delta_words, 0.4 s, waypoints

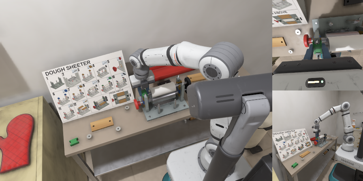R -45 798 679, 0 100 0, 96 0 29, 26. Base. Camera 1697, -8 75 65, 99 10 0

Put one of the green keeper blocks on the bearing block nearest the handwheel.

R up 2 open 11
